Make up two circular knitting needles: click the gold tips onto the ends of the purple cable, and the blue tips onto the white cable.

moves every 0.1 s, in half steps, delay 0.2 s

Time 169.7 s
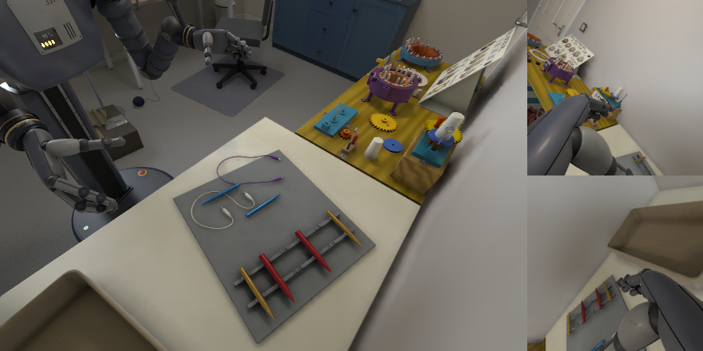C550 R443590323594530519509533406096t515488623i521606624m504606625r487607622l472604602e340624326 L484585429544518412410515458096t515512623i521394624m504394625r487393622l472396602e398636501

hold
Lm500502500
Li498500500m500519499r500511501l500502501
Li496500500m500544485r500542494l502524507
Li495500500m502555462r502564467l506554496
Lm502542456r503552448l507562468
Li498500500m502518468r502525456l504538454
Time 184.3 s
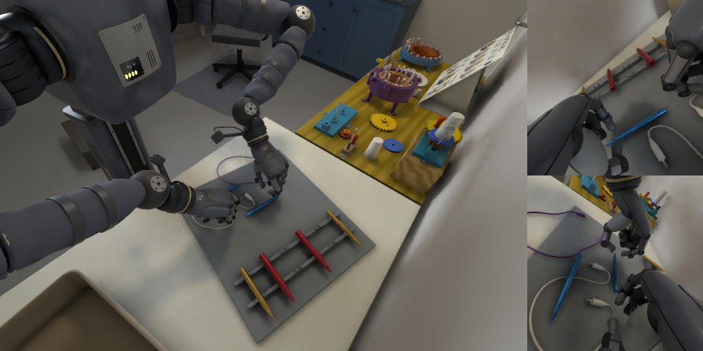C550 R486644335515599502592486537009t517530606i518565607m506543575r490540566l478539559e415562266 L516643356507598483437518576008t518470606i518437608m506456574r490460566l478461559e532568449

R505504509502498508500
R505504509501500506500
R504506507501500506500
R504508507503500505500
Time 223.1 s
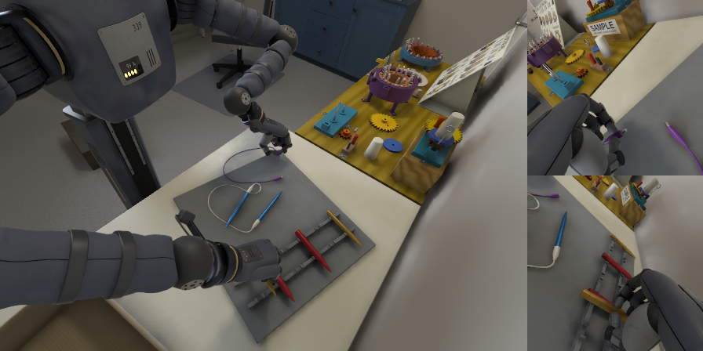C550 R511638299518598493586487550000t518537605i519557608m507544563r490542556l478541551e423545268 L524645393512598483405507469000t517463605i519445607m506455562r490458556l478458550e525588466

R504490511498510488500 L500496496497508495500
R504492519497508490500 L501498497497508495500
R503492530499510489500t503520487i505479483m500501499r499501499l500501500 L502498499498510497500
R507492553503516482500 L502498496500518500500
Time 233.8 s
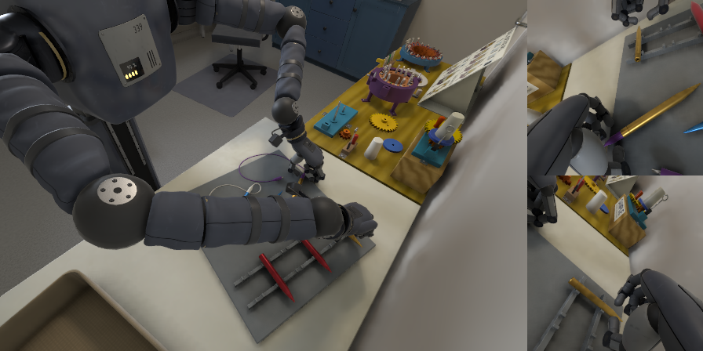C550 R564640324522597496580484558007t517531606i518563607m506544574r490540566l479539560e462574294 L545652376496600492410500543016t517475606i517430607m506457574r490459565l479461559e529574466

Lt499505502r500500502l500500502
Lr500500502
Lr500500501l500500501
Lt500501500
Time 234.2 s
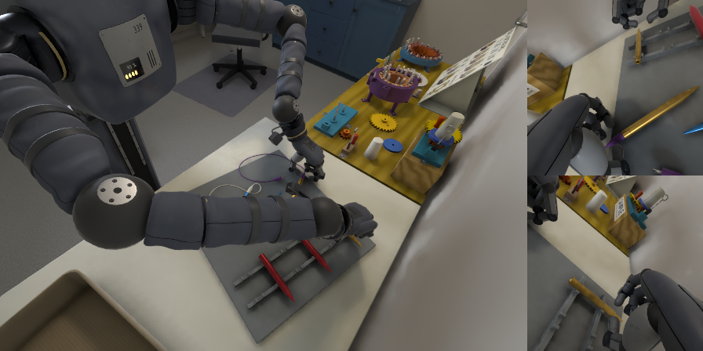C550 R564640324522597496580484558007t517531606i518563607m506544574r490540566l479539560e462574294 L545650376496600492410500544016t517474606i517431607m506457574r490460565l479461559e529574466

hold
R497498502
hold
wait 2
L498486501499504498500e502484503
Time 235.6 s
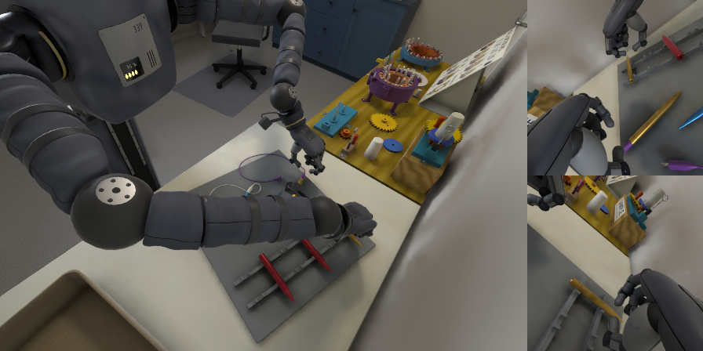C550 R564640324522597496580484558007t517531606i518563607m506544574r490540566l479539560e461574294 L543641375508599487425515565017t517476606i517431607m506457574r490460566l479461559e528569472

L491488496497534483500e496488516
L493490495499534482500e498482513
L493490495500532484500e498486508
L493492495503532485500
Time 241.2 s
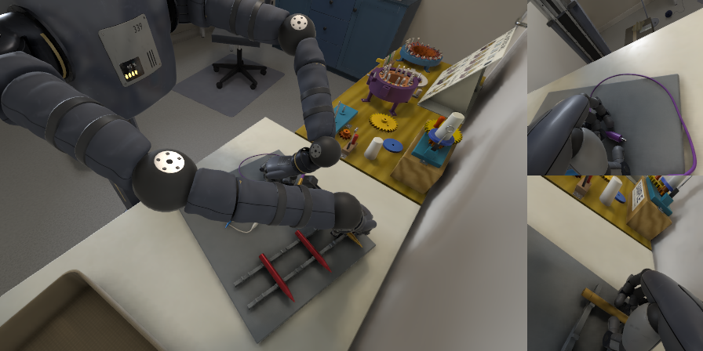C550 R566649331501600498581500558007t517531606i518563607m506544574r490540566l479539560e472578311 L524652372503600507594500466017t517476606i517431607m506457574r490460566l479461559e528566422

R500498500501500502500t500504500i500495500 Li500504500
Rt500499500i500494500 Lt501497500i501504500
R500500500t500497500 Li501504500
Rt501502498i501496497l500500499 Lt500498500i500504500
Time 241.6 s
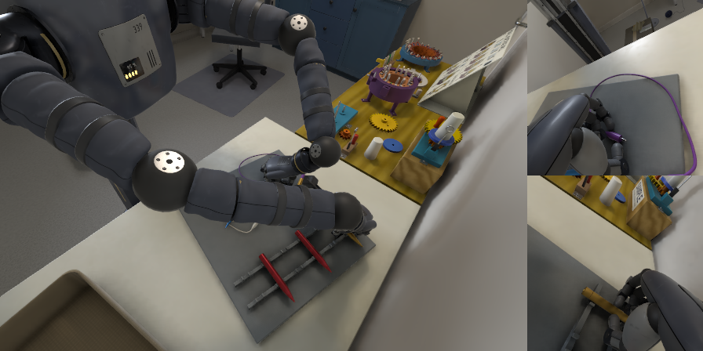C550 R566649331501600499581500558002t517535607i518559608m506544574r490540566l479539560e472578311 L524652372503600507594500466011t517471606i517435607m506457574r490460566l479461559e528566422

Rt502514492i503489492m500500497r500500498l500500498 Lt500498500i500504500
Rt503523486i504482486r500500497l500500497 Lt500497500i500504500
Rt503523486i503481486m501500497l501500497 Lt500497500i500504500
Ri501479485m501500497r500500497 Lt500499500i500500501
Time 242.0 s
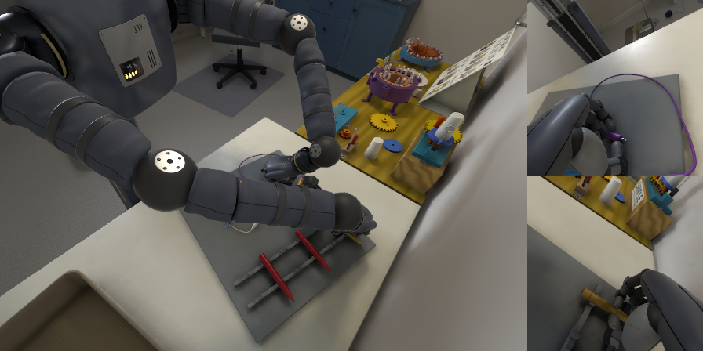C550 R566649331500600499581500558000t518535605i522556607m506544573r490540565l479539558e472578311 L524652372503600507594500466006t517469606i518439607m506457574r490460566l479461559e528566422

Rm500500497r500500497l501501498 Lt501492496i501507496m500500499r500500499l500500499
Rm500500497l501501498 Lt502484490i503515490m500500497r500500497l501500497
Rm500500497r500500497l500500498 Lt503478486i505520485
Rt504521487m500500497l500500498 Lt502482489i504517488m500500497r500500497
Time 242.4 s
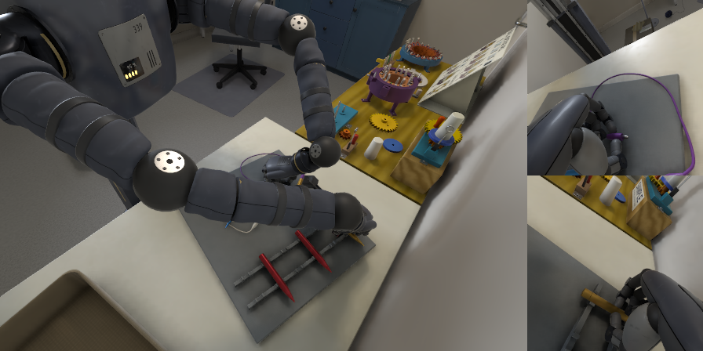C550 R566649331500600499581500558000t517537604i519556607m506544569r490540561l479540555e472578311 L524652372503600507594500466000t518465605i519443606m506457573r490460565l478461559e528566422

Lt502480489i504519488m500500497r500500497l501500498
Rm500500497r500501498l500501498 Lt501481489m500500497l500500498
Li504520487m500500497r500500497l500500498
Lt501481487i505520485m500500497r500500497l500500498
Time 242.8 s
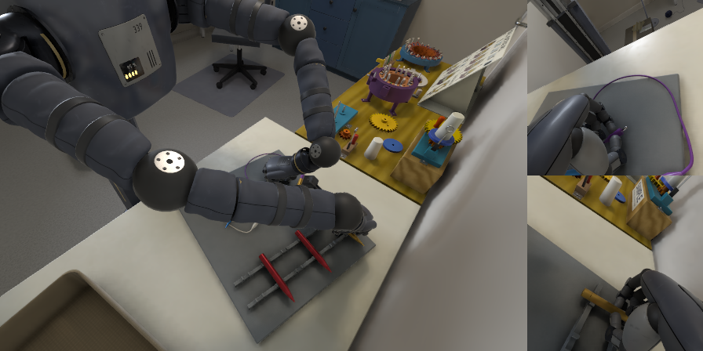C550 R566649331500600499581500558000t517537605i519556607m506544566r490540559l479540553e472578311 L524652372503600507594500466000t519462604i519444606m507457569r490460562l479461556e528566422

Rm500501498r500501499l500501499
Lm500500497r500499497l500499498
hold
Ri505479484r500501499 L503498501500498500500
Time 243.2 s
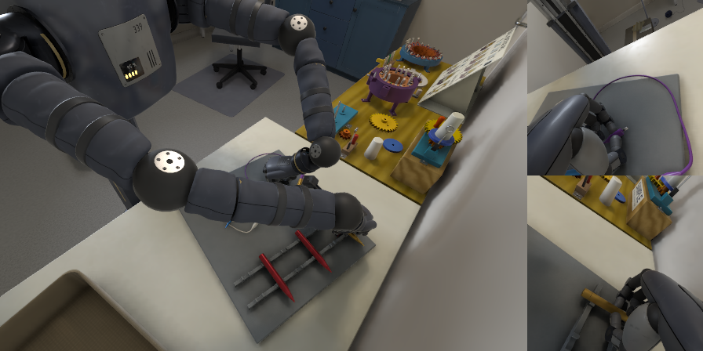C550 R566649331500600499581500558000t517537605i519556607m506545563r490541557l478541552e472578311 L524652372503600507594500466000t519462605i519445607m507457566r491460559l479461553e528566422

R500496500 L510492497498494501500m500499498r499499499l500499499
R500490500 L518484492497486499500
R497484499499502498500 L528480489495476499500
R496482498498502497500 L537482488492470498500m500499500r500499499l500499499
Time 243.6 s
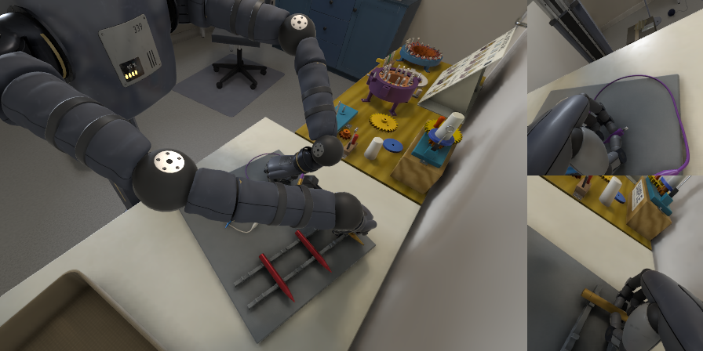C550 R566648331500600499581500558000t517537605i519556607m506545562r490542556l478541551e472578311 L525651372502600506595500469000t519462605i519445607m507456563r490459557l478459552e529566423

R494480497499504494500 L539484487489468497500
R489478497499504491500 L536486486488466495500
R486480496499506489500 L533488490487464494500
R485480497499506487500 L529490490487466494500
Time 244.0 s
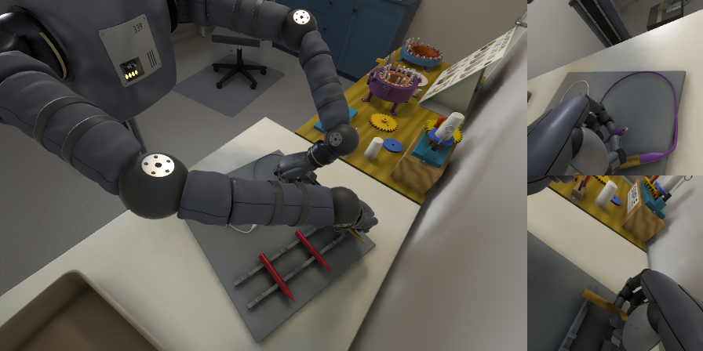C550 R565644330504600498583498556000t517537605i519556607m506545562r490542556l478541551e470575306 L533647369503600500600497492000t519462605i519445607m507455563r490458556l478458551e530565427

R485484497499506487500e479470464 L529490490485466495500
R485486497499506487500 L527492491486466496500
R485486497498506485500 L527492494486466496500
R480488498501508486500 L522492494485466495500
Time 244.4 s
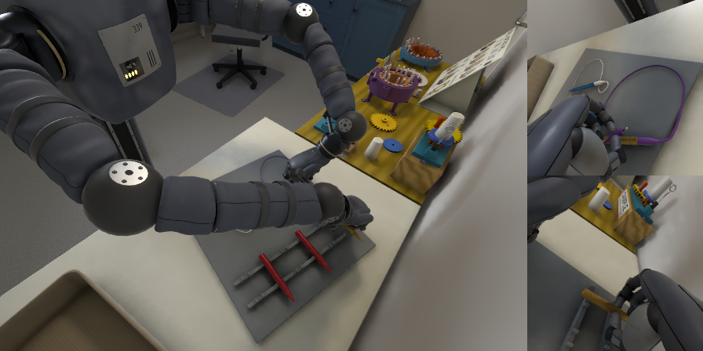C550 R562640329513599496584491553000t517537605i519556607m506545562r490542556l478541551e465570297 L540645366509599492598493518000t519462605i519445607m507455563r490458556l478458551e532563434

R479488496501510486500t504520488i505478483r499501499e481470474 L520492495485466495500t501482488i505520484r500499500
R477488500502508487500e479480475 L519494496485466497500
R476492502502508487500 L519494496486466499500
R476492502502510487500e467526470 L517494497486466499500
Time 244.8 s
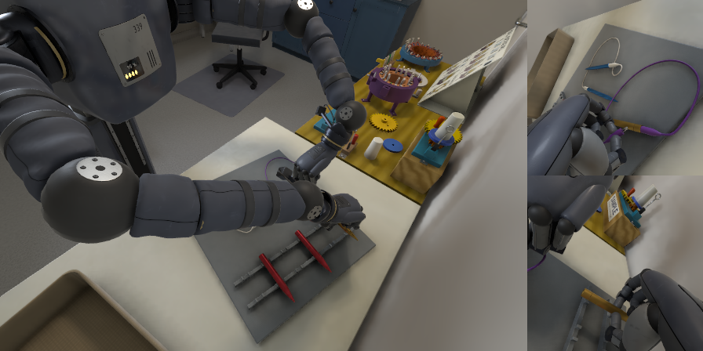C550 R558638329524597495586481548000t517537605i519556607m506545562r490543556l478542551e461563291 L545643365515598485590493543000t519462605i519445607m507455563r490457556l478458551e533562443

R476492502503510489500 L515496498487466501500
R477490500502510487500 L513496499487466501500e498492533
R475492501503512489500 L512496500487466501500e500490528
R475492501505512488500 L512498500489464501500e498494529
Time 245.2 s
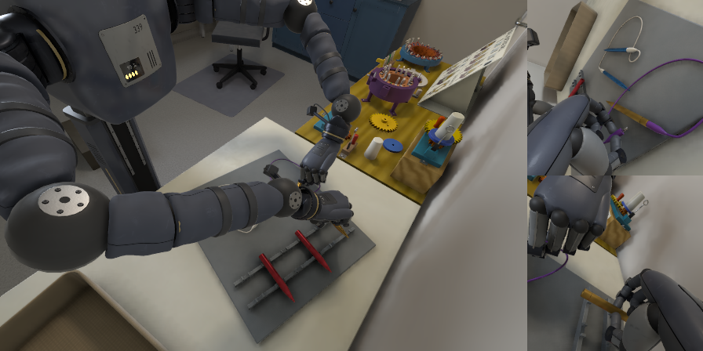C550 R553636329532595495587473542000t517537605i519556607m506545562r490543556l478542551e454567284 L549642364519596480576499565000t519462605i519445607m507455563r490457556l478458551e533563452

R474494503506512490500 L508500502489464504500
R474494503506514490500 L508496502489466504500
R473498506505514493500 L505498504490466506500
R472498507506514494500 L505500504490466506500
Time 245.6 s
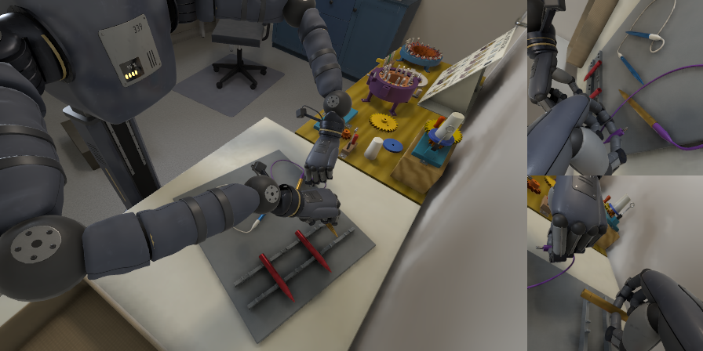C550 R548634330539592495588464532000t517537605i519556607m506545562r490543556l478542551e444578280 L552642364523595477556506583000t519462605i519445607m507455563r490457556l478458551e532561458

R473496509507514496500 L502500503491466508500
R473500509508514498500 L501500506490466510500
R474502510508514502500 L500500507490466510500
R475502512505512504500 L500502507493468511500
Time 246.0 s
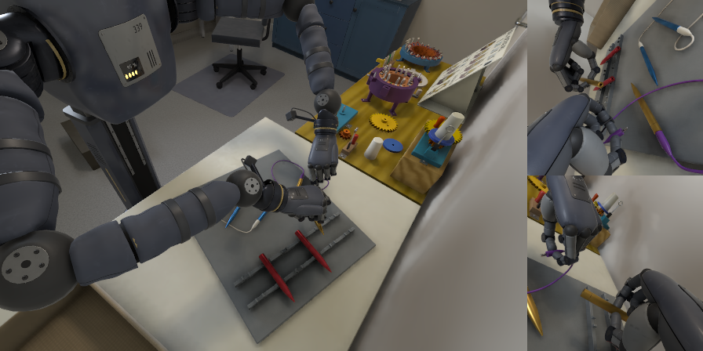C550 R542633331542590495589459521000t517537605i519556607m506545562r490543556l478542551e438586279 L552642365524594476532515593000t519462605i519445607m507455563r490457556l478458551e532559462

R486500508502508503500 L499500503497482506500t500482489i505520483
L498500501
R500500500 L500500500500500500500
L500500500
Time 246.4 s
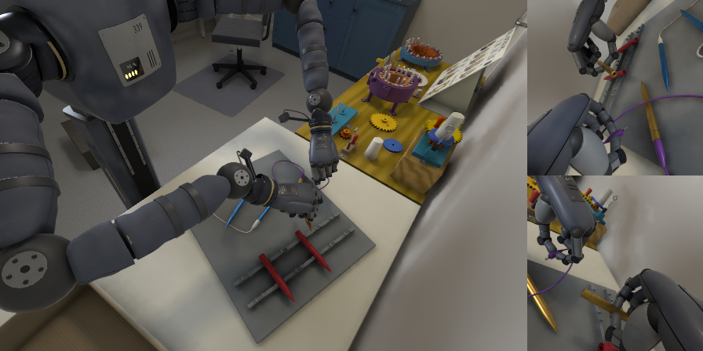C550 R538634333540591495591461512000t517537605i519556607m506545562r490543556l478542551e436590280 L552642366523595476514521597000t519462605i519445607m507455563r490457556l478458551e532555463

R498500501 L500500500500498500500
R490502506501506502500 L497500502499488505500
R481504511505512504500 L494502506496476514500
R477504516505514504500 L493502508495468519500
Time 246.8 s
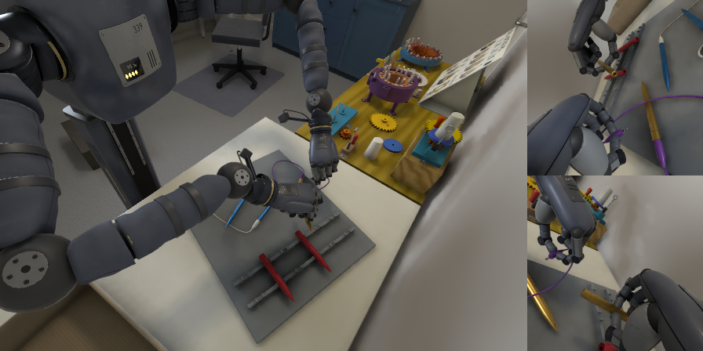C550 R538634333540591495591461512000t517537605i519556607m506545562r490543556l478542551e436590280 L552642366522595476512521597000t518462605i519445607m507455563r490457556l478458551e532554463

R478502517503514505500e504508507 L493502511496468521500
R479504519501514506500t505520489i505478482e509508508 L491504512496468521500
R480506518500514504500e509512511 L490504510496468521500
R479508519500516504500 L488504511498468520500
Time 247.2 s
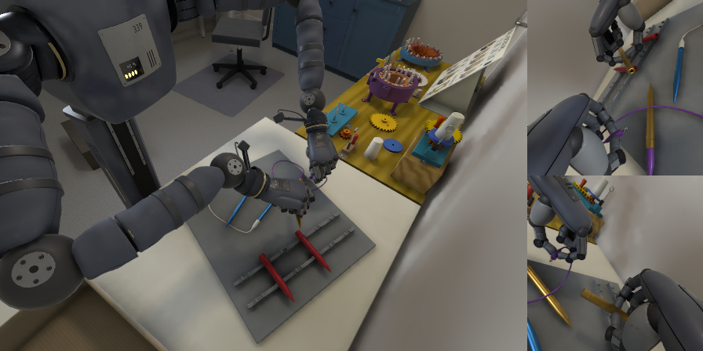C550 R533634336536593493593464501000t517537605i519556607m506545562r490543556l478542551e436592281 L550642368514596477487525596000t518462605i519445607m507455563r490457556l478458551e532550461

R480506521500516504500 L486504512498468520500
R481508523500516504500 L483506514498468520500e499494498
R482510524499514503500 L483506514498468520500e499502510
R482510524498514501500 L481506515499468522500e498510517
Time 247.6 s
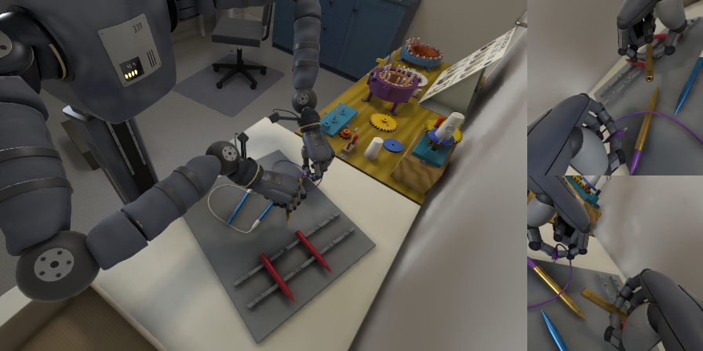C550 R528636340532594490594467490000t518536605i519556607m506545562r490543556l478542551e438596284 L547644370504597477460523589000t518462605i519445607m507455563r490457556l478458551e531546459

R481510527498516501500 L478506517500468521500e498514524
R481510527498516501500 L476508518499468519500e498520524
R484512528496514500500 L475508517499468519500e497528527
R485514530495514499500 L471510519499468519500i505521482e496534532
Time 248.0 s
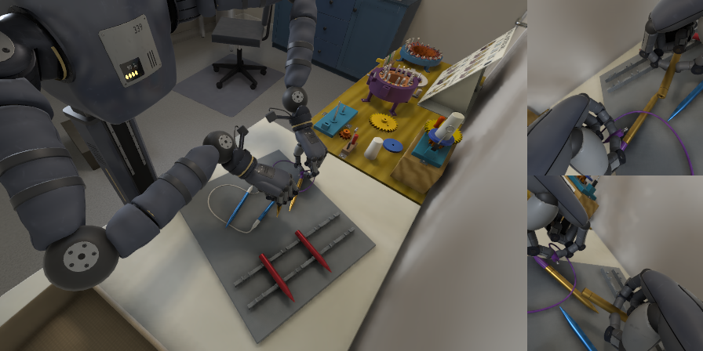C550 R524638346530594486593468480000t518536605i519556607m506545562r490543556l478542551e441601289 L543645374495597476437516576000t518462605i519445607m507455563r490457556l478458551e531548463

R488514532496514498500 L469512522499468519500e494538533
R488516535496514498500e512512521 L467514523499466519500e490548535
R488518535496514498500e518526543 L465516523500466516500e489554534
R493516532495512496500e513530543 L468516521501472513500e491544524
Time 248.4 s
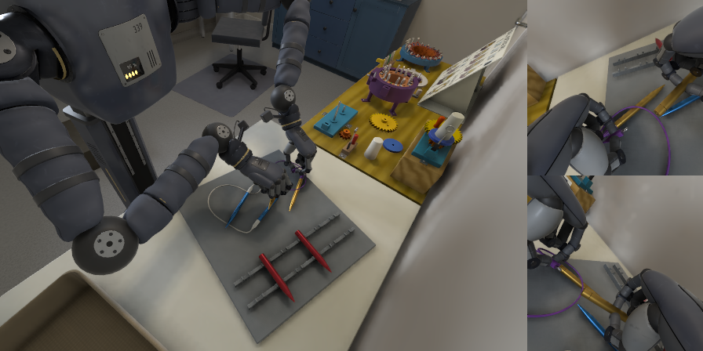C550 R521641352529594480590466471000t518536605i519556607m506545562r490543556l478542551e444606297 L536647378488596473419506558000t518462605i519445607m507455563r490457556l478458551e530555470

R495516528498510497500e509524536 L474514515501480509500
R499512522e508512526 L483512510501486506500
R498512517499504498500e506510519 L487514505500492504500
R502510515 L494514501
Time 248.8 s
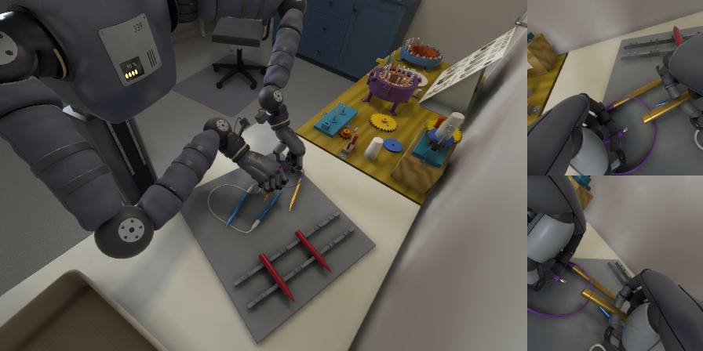C550 R520645358530592476586463465000t518536605i519556607m506545562r490543556l478542551e447611305 L530650382485594471409498541000t518462605i519445607m507455563r490457556l478458551e528564475

R504508516500500500500 L498514501
R505504513 L499516503
R504504507 L499518503
L499518503
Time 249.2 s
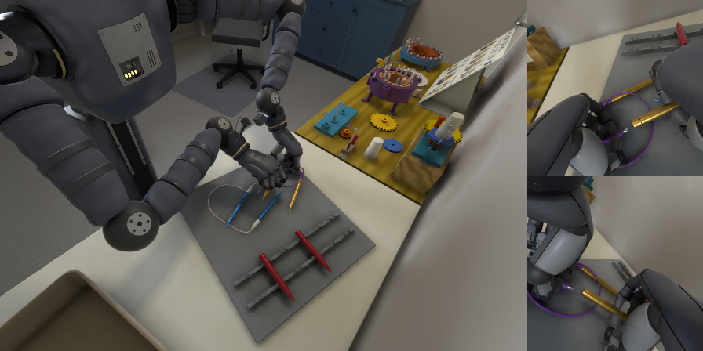C550 R520647362530592475585462464000t518536605i519556607m506545562r490543556l478542551e449612309 L529652382485594470408498539000t518462605i519445606m507455563r490457556l478458551e528566475

hold
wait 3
R503500498
hold
R504502500
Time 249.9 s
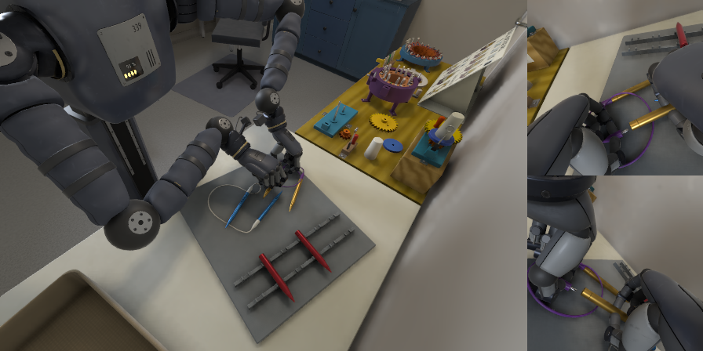C550 R520647362530592475585462464000t518536605i519556607m506545562r490543556l478542551e449613310 L529652382485594470408498539000t518463604i519445606m507455563r490457556l478458551e528567475

R504502500
hold
R502500499500502500500
R498502504492510502500
R494504510486516503500
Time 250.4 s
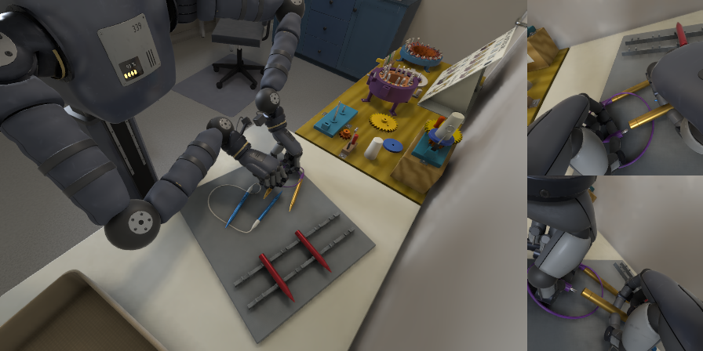C550 R521647362530592475585462464000t518536605i519556607m506545562r490543556l478542551e449613310 L529652382485594470408498539000t518463604i519445606m507455563r490457556l478458551e528567475

R495504512489514504500
R501502506495506503500
R503500501
hold
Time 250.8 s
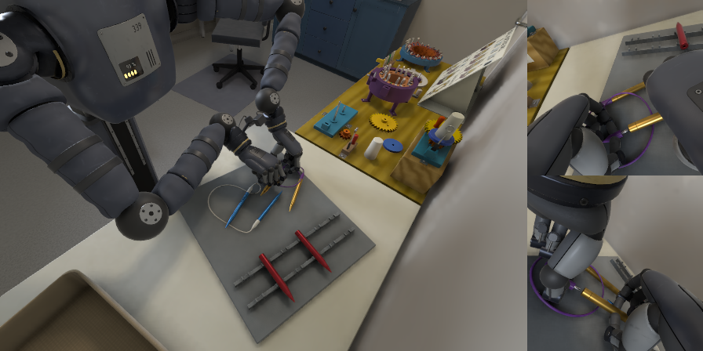C550 R519648363526591467583461459000t518536605i519556607m506545562r490543556l478542551e452614316 L529652382485594470408498539000t518463604i519445606m507455563r490457556l478458551e528567475

hold
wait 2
R503502501 Lt502481491i505520484
R505502504
R506502506
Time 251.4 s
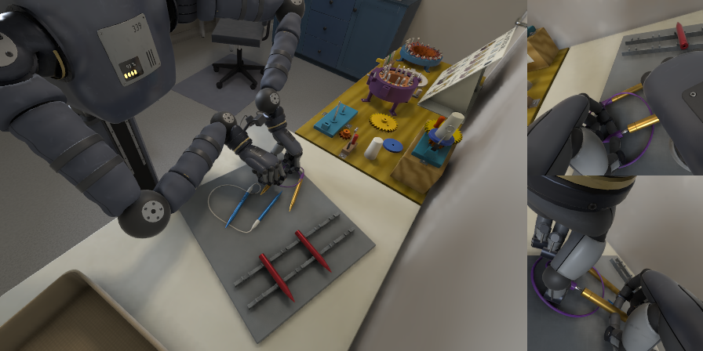C550 R519647364525591466583461459000t518536605i519556607m506545562r490543556l478542551e452614317 L529652382485594470408498539000t518463604i519445606m507455563r490457556l478458551e528567475

R506502506 L499518503
hold
hold
R498500497
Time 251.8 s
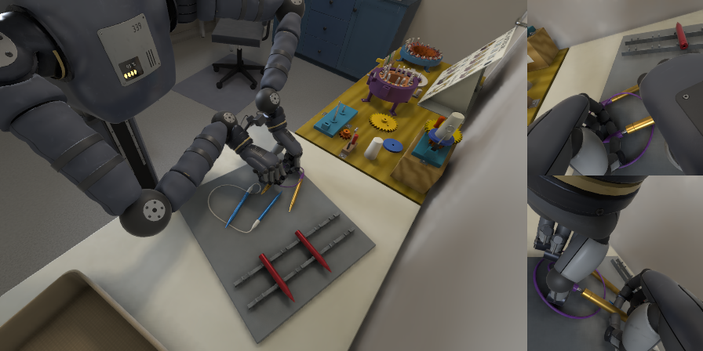C550 R520648364525590466583461459000t517536605i519556607m506545562r490543556l478542551e453614318 L529652382485594470408498539000t518463604i519445606m507455563r490457556l478458551e528567475

R494498490
R497500490 Lt503479487i504518487
R501502495
hold
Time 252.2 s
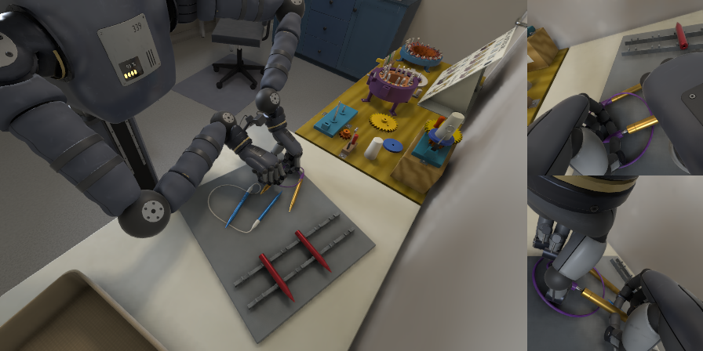C550 R519647364525591466583461459000t518536605i519556607m506545562r490543556l478542551e452614316 L529652382485594470408498540000t518463604i519445606m507455563r490457556l478458551e528567475

hold
R503502501
R505502504
R506502506
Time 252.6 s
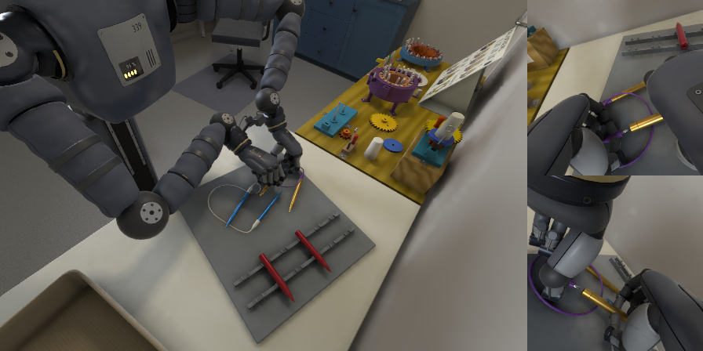C550 R519647363525591466583461459000t518536605i519556607m506545562r490543556l478542551e452614316 L529652382485594470408498539000t518463604i519445606m507455563r490457556l478458551e528567475

R506502506
R505504504
R505504504
R505502504
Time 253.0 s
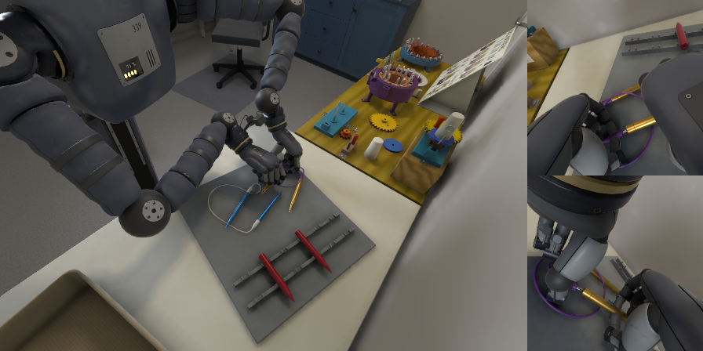C550 R520648364525591466583461459000t518536605i519556607m506545562r490543556l478542551e452614317 L529652382485594470408498539000t518463604i519445606m507455563r490457556l478458551e528567475

hold
hold
R500500496e503494494
R497498490
R497500490
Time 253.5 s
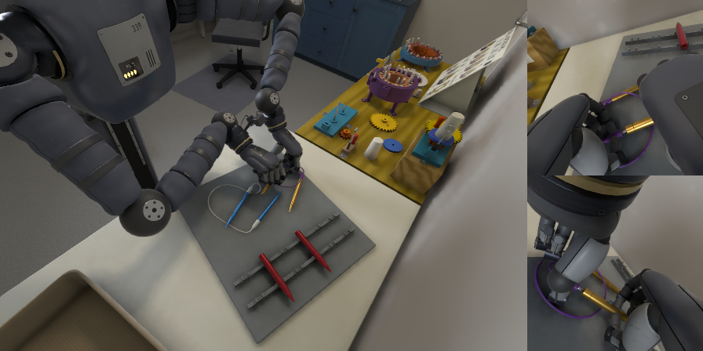C550 R520648364525591466583461459000t517536605i519556607m506545562r490543556l478542551e452615318 L529652382485594470408498539000t518463604i519445606m507455563r490457556l478458551e528567475

R500504496
hold
hold
hold
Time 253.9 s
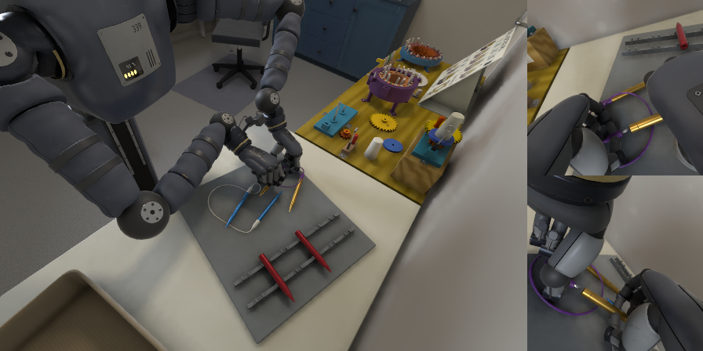C550 R519648363525591466583461459000t518536605i519556607m506545562r490543556l478542551e452614316 L529652382485594470408498539000t518463604i519445606m507455563r490457556l478458551e528567475

R504500500
R505498501
R506500503
R506502506
R506504506
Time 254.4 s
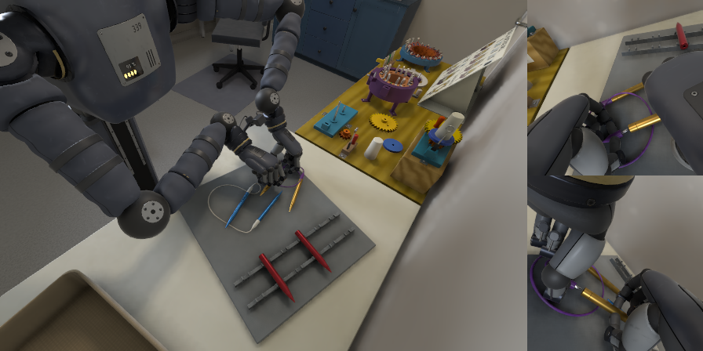C550 R519647363525591466583461459000t518536605i519556607m506545562r490543556l478542551e452614316 L529652382485594470408498539000t518463604i519445606m507455563r490457556l478458551e528567475

R506504506t504520490i505479481
R505502504
hold
hold
